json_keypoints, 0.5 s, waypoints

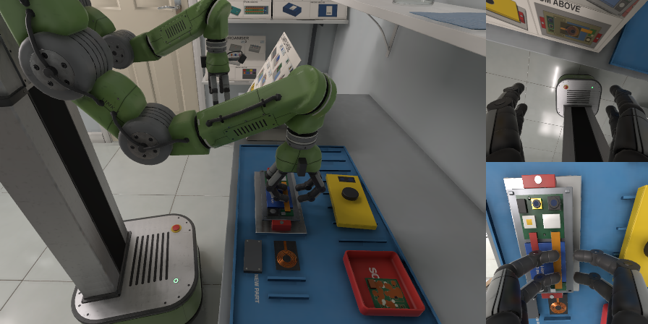R 489 -284 41, 0 0 -100, 97 -22 0, 18, tips 19 -17 131, 18 17 131, -18 17 131, -18 -17 131. L 372 122 125, 0 0 -100, 0 -100 0, 126, tips 18 74 147, 18 -74 147, -18 -74 147, -18 74 147. Base. Camera 288 -692 465, 16 79 -59, 98 -20 0
{"right": {"points": [488.3, -283.7, 160.9, 470.1, -279.5, 40.8, 507.1, -287.9, 41.0], "thumb": [18.7, -17.3, 130.9], "index": [18.4, 16.6, 130.5], "middle": [-18.4, 16.9, 130.6], "ring": [-18.4, -17.5, 131.1]}, "left": {"points": [372.6, 121.5, 245.0, 372.4, 48.6, 124.9, 372.3, 194.7, 125.1], "thumb": [18.4, 74.0, 146.6], "index": [18.4, -74.1, 146.5], "middle": [-18.4, -74.1, 146.5], "ring": [-18.4, 74.1, 146.5]}, "base": [0.0, 0.0, 0.000]}

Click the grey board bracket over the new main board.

{"right": {"points": [389.1, -395.1, 163.0, 356.2, -408.1, 44.5, 414.2, -421.1, 44.8], "thumb": [18.7, -27.6, 130.9], "index": [18.4, 27.8, 130.3], "middle": [-18.4, 27.3, 130.6], "ring": [-18.4, -27.9, 130.2]}, "left": {"points": [372.3, 121.7, 245.0, 372.2, 48.8, 125.0, 372.1, 194.9, 125.1]}}
